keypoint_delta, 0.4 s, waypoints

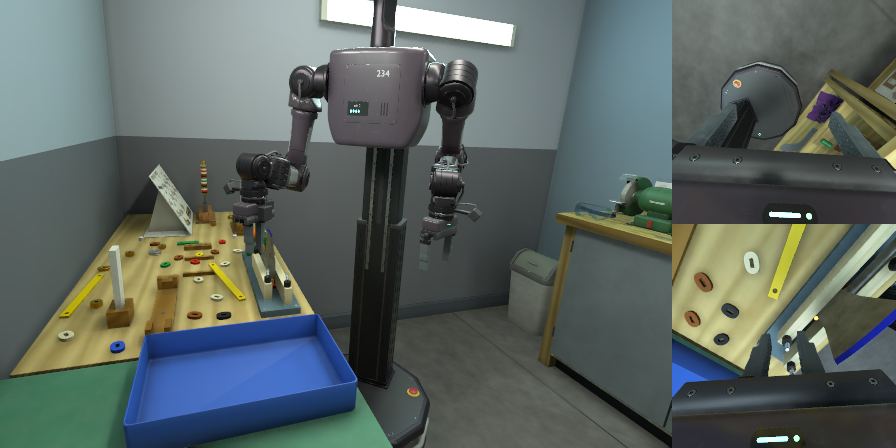R -197 320 937, 0 100 -1, 46 0 89, 30. L 282 341 950, 0 100 0, -69 0 -73, 110. Base. Camera 1252, 1 26 97, 100 -5 0

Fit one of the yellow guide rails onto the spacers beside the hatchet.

R447598524479501516515501485 L500500500
